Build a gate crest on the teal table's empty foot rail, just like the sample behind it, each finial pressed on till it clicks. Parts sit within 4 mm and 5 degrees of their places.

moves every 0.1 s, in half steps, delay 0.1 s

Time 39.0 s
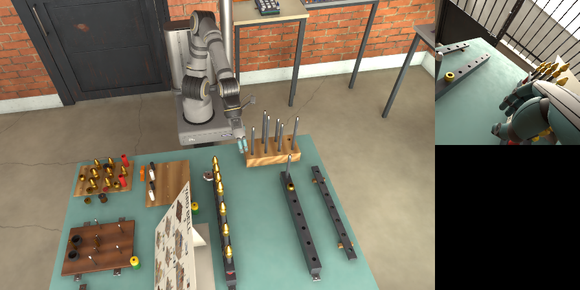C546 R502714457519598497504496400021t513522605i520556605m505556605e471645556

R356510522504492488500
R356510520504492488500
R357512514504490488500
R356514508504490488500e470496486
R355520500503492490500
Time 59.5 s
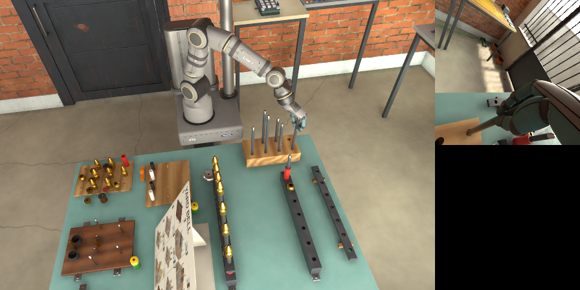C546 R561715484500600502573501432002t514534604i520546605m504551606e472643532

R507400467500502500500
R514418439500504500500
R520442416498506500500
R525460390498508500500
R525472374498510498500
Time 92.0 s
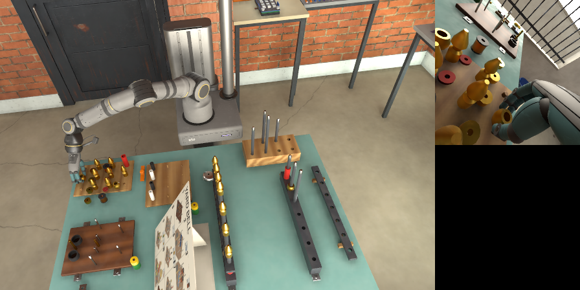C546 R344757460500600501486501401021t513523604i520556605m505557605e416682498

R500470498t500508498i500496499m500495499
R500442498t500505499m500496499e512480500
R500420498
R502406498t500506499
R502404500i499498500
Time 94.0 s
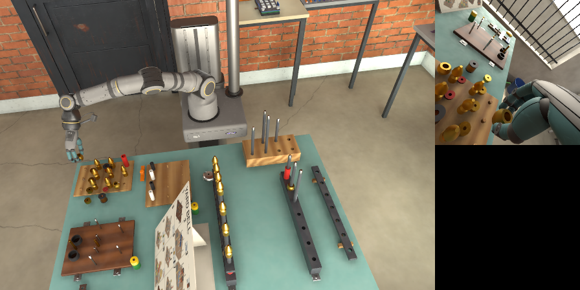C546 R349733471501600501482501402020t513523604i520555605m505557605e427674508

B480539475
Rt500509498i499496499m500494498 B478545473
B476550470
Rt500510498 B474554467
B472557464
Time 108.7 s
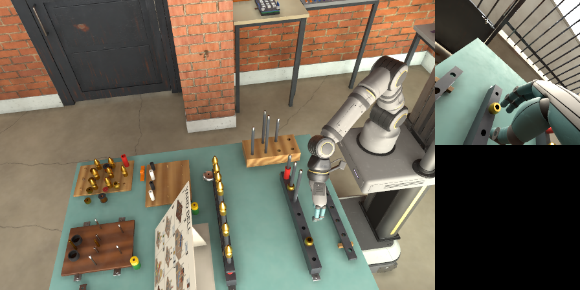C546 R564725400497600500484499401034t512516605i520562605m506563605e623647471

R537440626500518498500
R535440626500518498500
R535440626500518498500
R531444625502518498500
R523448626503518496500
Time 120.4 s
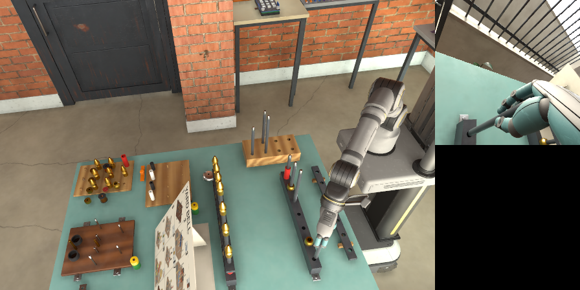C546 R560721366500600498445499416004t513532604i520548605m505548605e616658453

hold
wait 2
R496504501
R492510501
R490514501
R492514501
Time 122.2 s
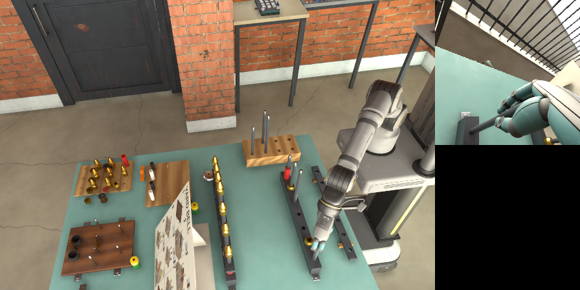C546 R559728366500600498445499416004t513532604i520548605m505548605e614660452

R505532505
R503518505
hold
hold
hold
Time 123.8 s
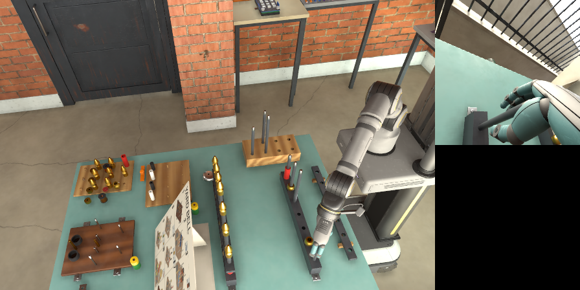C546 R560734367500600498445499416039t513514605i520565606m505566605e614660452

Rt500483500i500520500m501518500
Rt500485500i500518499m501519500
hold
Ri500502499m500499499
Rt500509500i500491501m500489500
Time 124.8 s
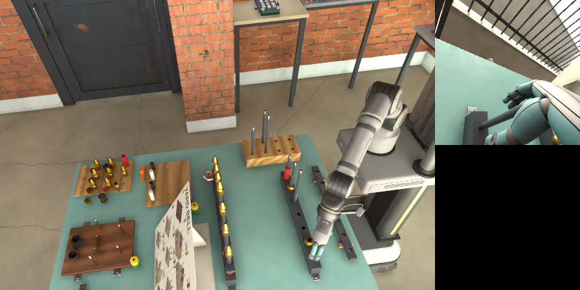C546 R560734367500600498445499416048t513508605i520569606m505569605e614660452

Rt500503500i500496500
hold
Rt500503500
Rt500503499i500497499m500497499
Rt500499500i500500499m500499500
Rt500501500
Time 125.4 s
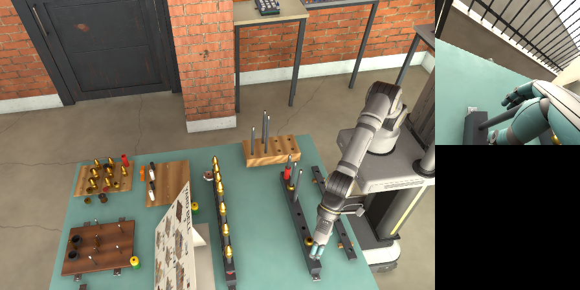C546 R560734367500600498445499416039t513513605i520564605m505565605e614660452

R500488502i500501500
R500474502
R498444502e516486504
R498414502e519482509
R500390502
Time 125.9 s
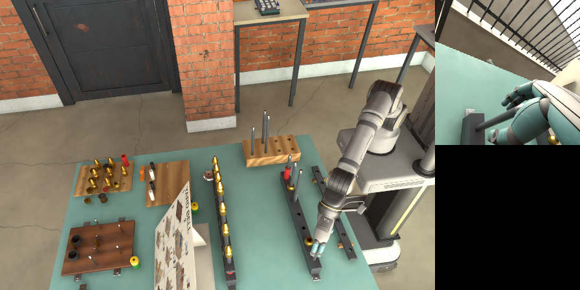C546 R560726367500600498445499416040t513513605i520565605m505565605e616659453

R500382502
R500396502
R500420502
R500452502
hold
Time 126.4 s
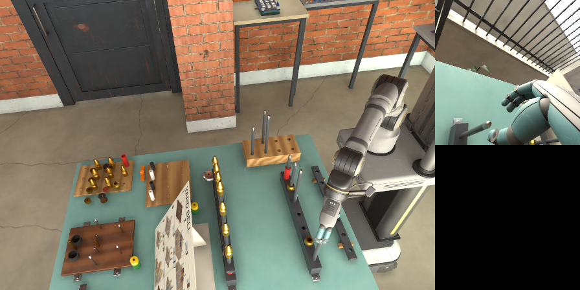C546 R560707367500600498445499416040t513513605i520565605m505565605e618656454

hold
hold
hold
B499497504
B498490512
B497480525
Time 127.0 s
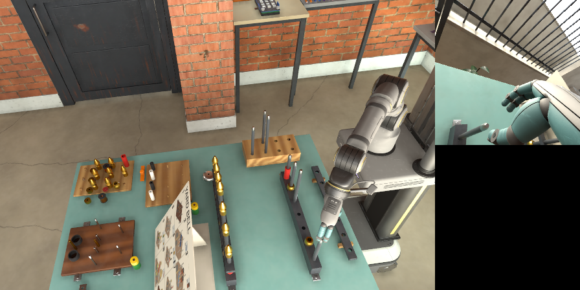C546 R562706366500600499446499416040t513513605i520565605m505565605e619656455

R499496506 B497470537
B496461549
B495453559
B494446568
B494441575
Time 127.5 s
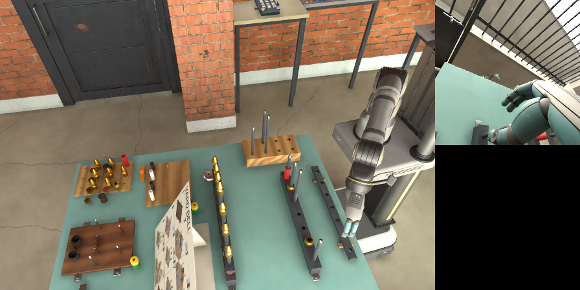C546 R583706371500600499461499408040t513513605i520565605m505565605e624656469

B494436581
B494433584
B494431586
B494432586
B495434585
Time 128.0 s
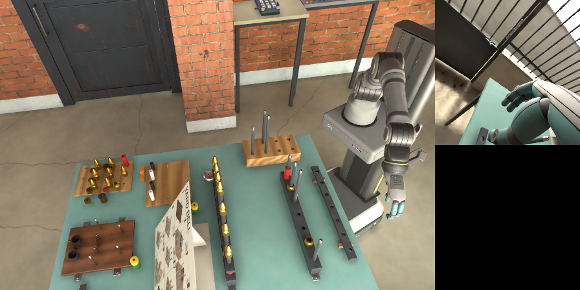C546 R616706387501600499489499401040t513513605i520565605m505565605e627656492

B495437580
B495441574
B494447567
B495455558
B495463547
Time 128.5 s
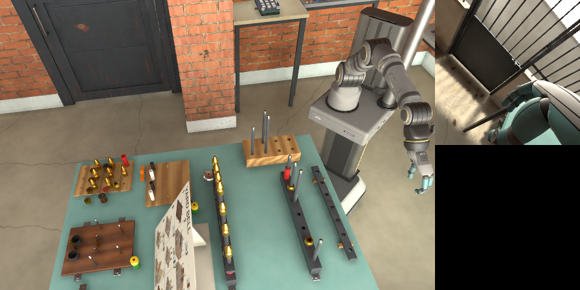C546 R640706408501600499514499401040t513513605i520565605m505565605e625656512

B497472536
B497481524
B499491512
B500495505
B502491507
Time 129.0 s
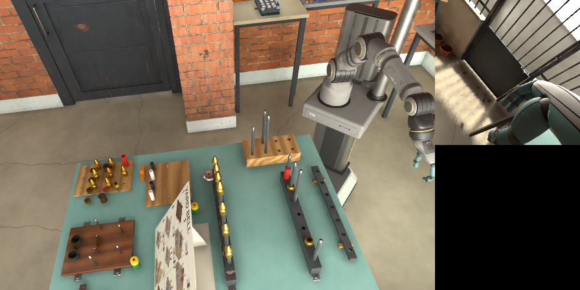C546 R646706415501600499522499402040t513513605i520565605m505565605e623656518

B504482514
B506473521
B507466527
B509458533
B511452539
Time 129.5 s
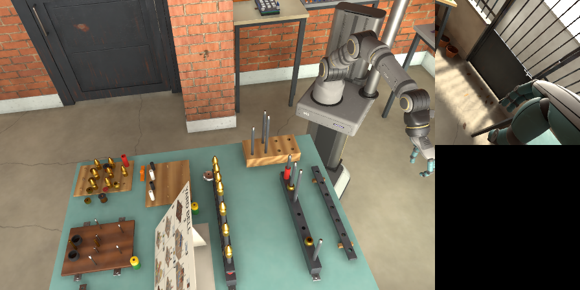C546 R645706422501600499529499404040t513513605i520565605m505565605e615656523

B513445544
B514440549
B515435553
B516431556
B517428559
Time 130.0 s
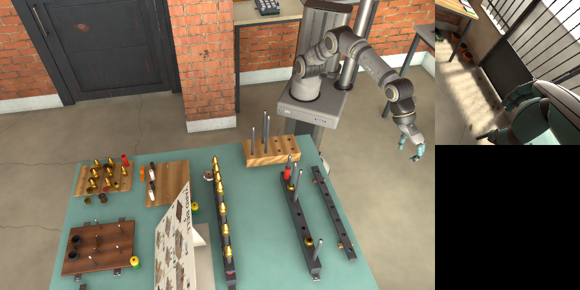C546 R641706439501600499545499411040t513513605i520565605m505565605e594656533

B518426561
B519424562
B519423562
B519423562
B519425561
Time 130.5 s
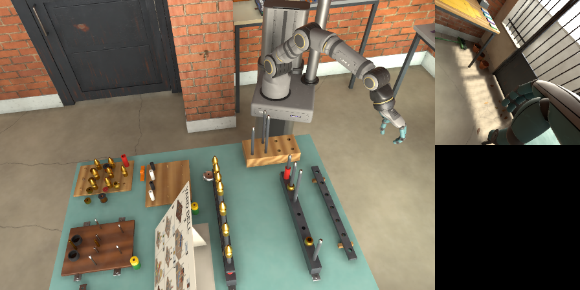C546 R633706458502600500562499422040t513513605i520565605m505565605e567656540

B518428560
B517431557
B515434554
B514438550
B513444546
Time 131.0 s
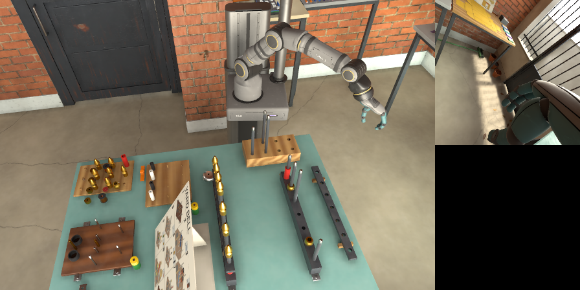C546 R622706474502600500576499435040t513513605i520565605m505565605e542656542

B512450540
B510457535
B508464529
B506472523
B504480516
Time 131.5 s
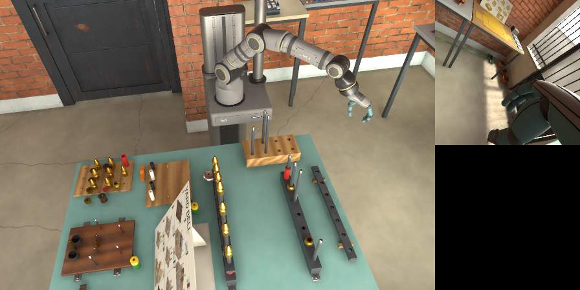C546 R613706482502600500583499445040t513513605i520565605m505565605e526656540

B502488510
B503496504
B514500501
B530501499
B545500499
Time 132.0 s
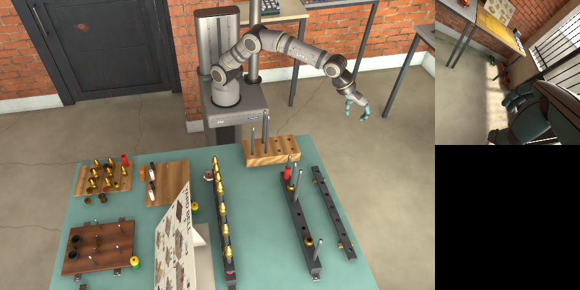C546 R614706479502600500584498446040t513513605i520565605m505565605e525656535

R495502489500500500500 B551500499
B548500500
B536500500
R497496504 B518500500
hold
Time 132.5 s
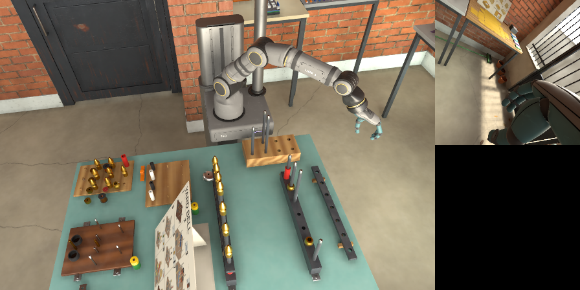C546 R616707457501600500584499446040t513513605i520565605m505565605e527656515

hold
hold
hold
hold
hold
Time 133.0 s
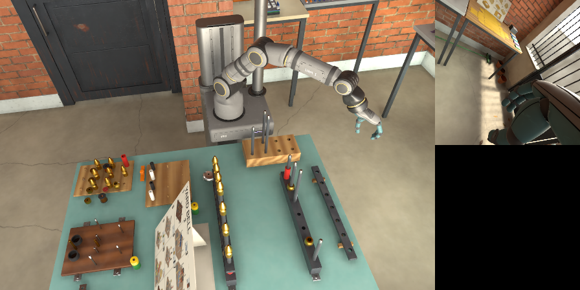C546 R616706459501600500584499446040t513513605i520565605m505565605e527656516

R488498498500502500500
R476496499500504500500
R452492497500508500500
R430490496500510500500
R402486494500514500500
R382484494500518500500
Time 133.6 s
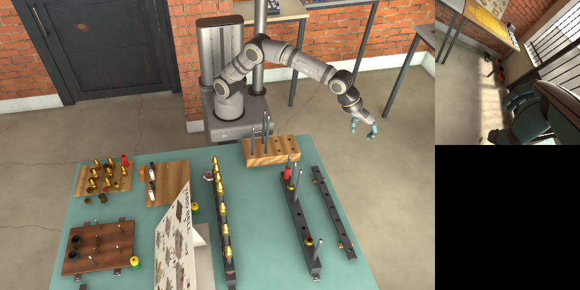C546 R608705458502600499582498442040t513513605i520565605m505565605e520651520

R368482494500522500500
R359482495502522500500
R357480494502524500500
R355480494502522502500
R355480494502524502500
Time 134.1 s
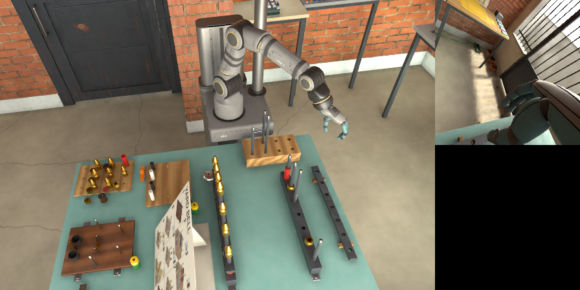C546 R580702457502600499572498431040t513513605i520565605m505565605e504643532

R356482492502522502500
R356482492502524500500
R358482492500522502500
R358482492500524502500
R358482492500522502500
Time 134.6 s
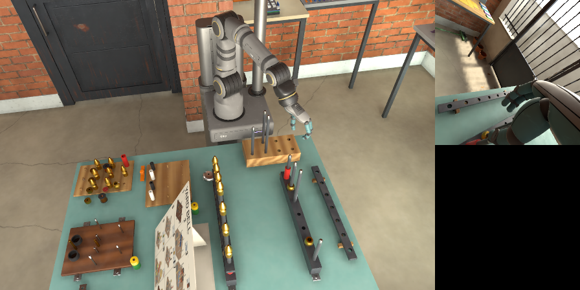C546 R551698456502600499559498420040t513513605i520565605m505565605e494642545

R356482492502524500500
R358480492502522500500
R358480492502524500500
R358482492502522502500
R358488492500524502500
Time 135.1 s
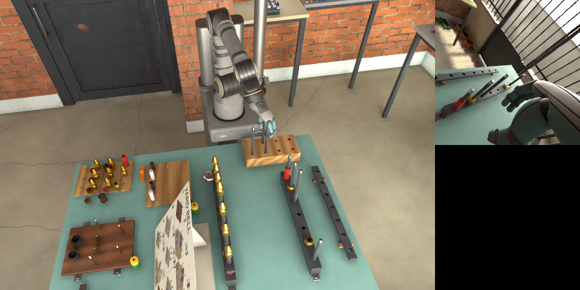C546 R521694455502600499545499411040t513513605i520565605m505565605e488643554

R360496493500522502500
R362508493500522502500
R364520493502522502500
R364532493502522502500
R366544494500522500500
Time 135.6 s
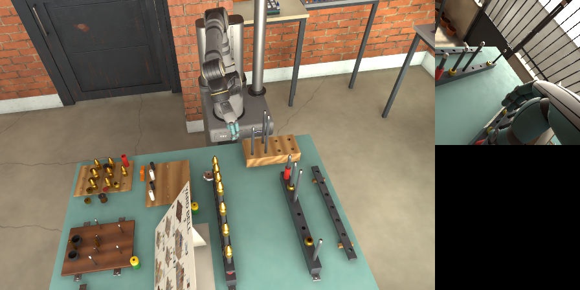C546 R492695454501600499530499405040t513513605i520565605m505565605e487644556

R366550494500522500500
R368554492500522500500
R368554492502522502500
R368556492502522502500
R368556494500522502500
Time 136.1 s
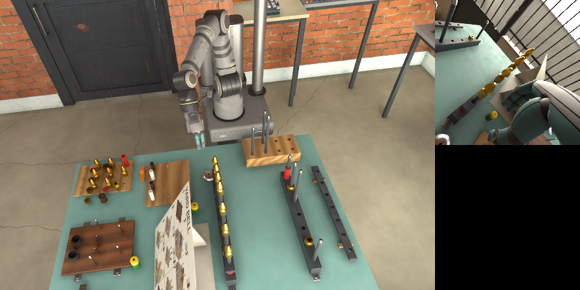C546 R464705453501600500515500401040t513513605i520565605m505565605e488643546

R368556494500522502500
R368554494500522502500
R366552492500522502500e521530351
R366554492500522502500e496544356
R368556492500522502500e469554373
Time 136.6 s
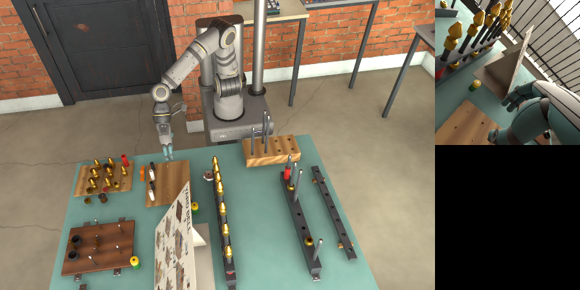C546 R436717452501600500500500400040t513513605i520565605m505565605e492646519

R368556494500522502500e446560396
R368556494500522502500e431566414
R368556494498522500500e421570428
R370556494498522500500
R372554492498520500500
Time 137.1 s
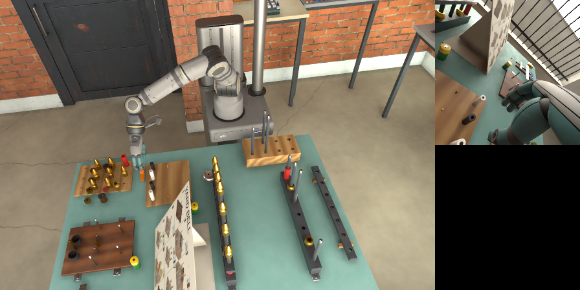C546 R408728451501600500484500401040t513513605i520565605m505565605e478660500

R376552493500520502500
R390546493500518502500
R410538494500516502500
R436526495498512500500
R458516496498508500500
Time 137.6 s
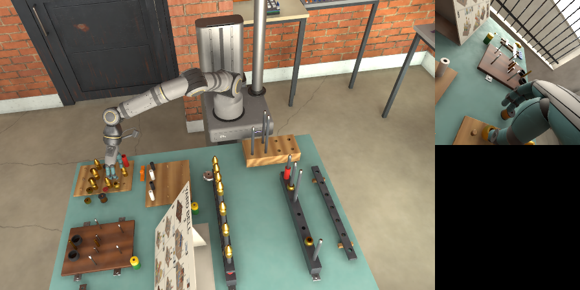C546 R385738450500600500472500404040t513513605i520565605m505565605e462675497

R478508497
R490502499500502502500
hold
hold
R502498498
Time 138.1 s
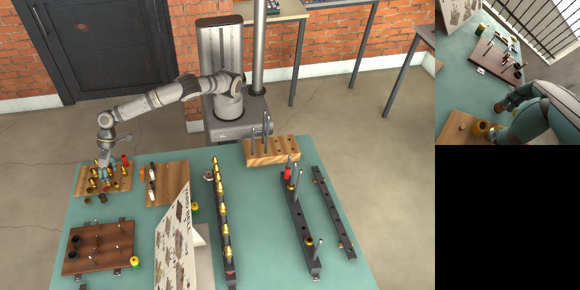C546 R381740450500600500469500405040t513513605i520565605m505565605e459677497

hold
hold
hold
R504500499
hold
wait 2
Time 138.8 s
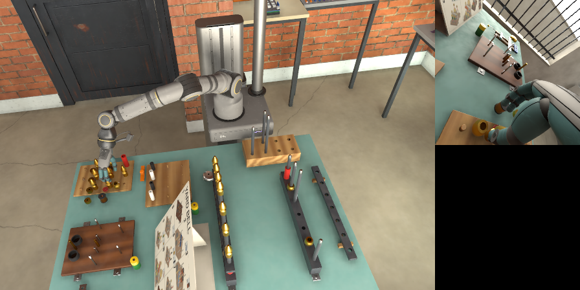C546 R381740449500600500469500405040t513513605i520565605m505565605e460677497

hold
R500512500
R500530500
R500562500
R500584500e492536487
R500582500e492536487
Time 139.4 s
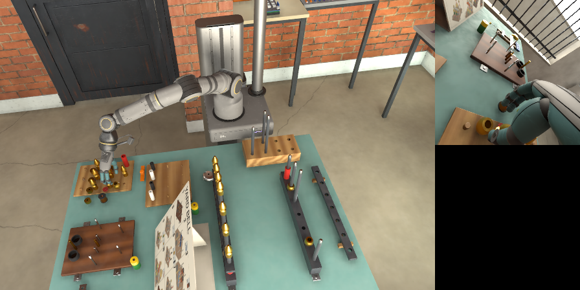C546 R381748449500600500469500405040t513513605i520565605m505565605e459680496

R500564500
R500536498
R502516500500502500500
hold
hold
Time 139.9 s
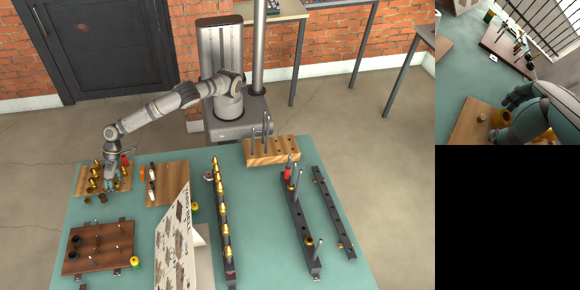C546 R381757449500600500469500405040t513513605i520565605m505565605e458683495

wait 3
R500500500
hold
hold
Rt500506500i500495501m500494500
Rt500512500i500489501m500488500
Rt500512500i500488500m500488500
Rt500503499i500498499m500498499
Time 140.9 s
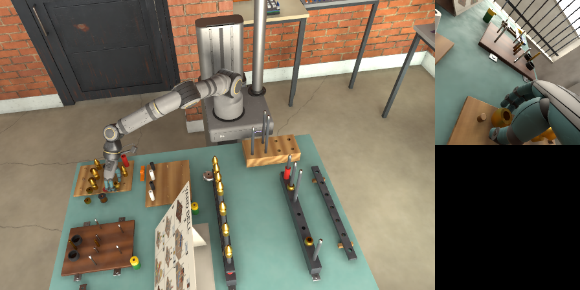C546 R381757449500600500468500405025t513520605i520558606m506558606e458683495

Rt501506498i499498499m500498498
Rt501511497i499496499m500496498
R500492500i499495499
R500476500i499494499m500495499
R502456500m500494498
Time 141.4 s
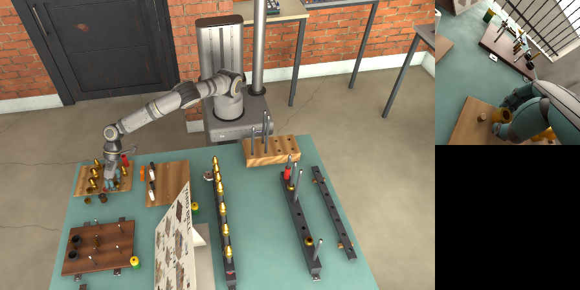C546 R381756450500600500468500405021t513523604i520557605m506556605e458683495

R508434499500498500500t501510497
R521430497500494500500
R539436493500490500500
R560446490500486500500
R583446487500480500500
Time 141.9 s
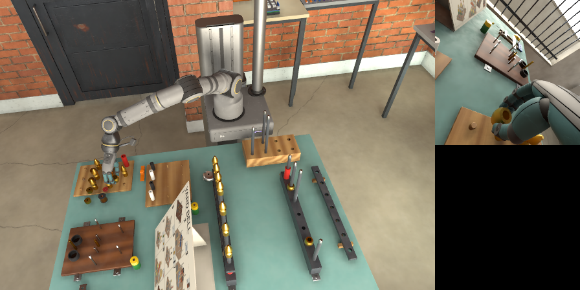C546 R385744449500600500472500404020t513523604i520556606m506556605e463675496

R601442486500476500500
R615438484500472500500e577434515
R621436484500472500500
R624434483500470500500
R624432483500470500500
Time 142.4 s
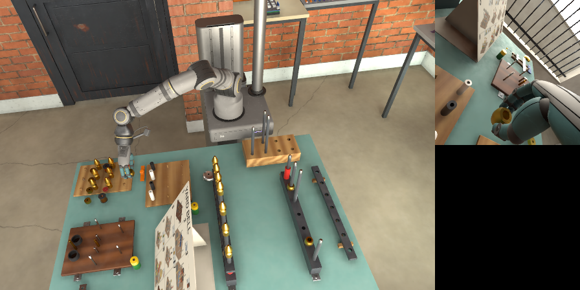C546 R407732446499600499489499401020t513523604i520556606m506556605e478661500

R624432483502470498500
R622432483502470498500
R622434483500470498500e555456556
R622434483500470500500e548460559
R624434483500470500500e542464562
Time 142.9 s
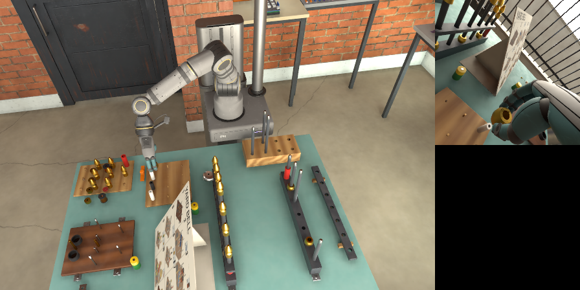C546 R432718442500600499511499401020t513523604i520556606m506556605e491650511

R624432483500470500500
R622432483500470500500
R622432483500470500500
R622434483500470500500
R622434483500470498500
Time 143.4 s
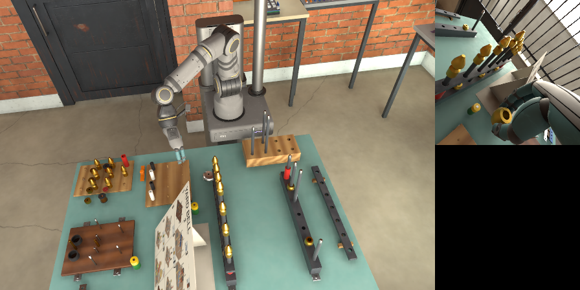C546 R458704439499600499532499405020t513523604i520556606m506556605e495644525

R622434483500472498500
R622434483500472498500t500510498i500494498
R622434483500470500500
R620440482500470500500
R618454480500472500500
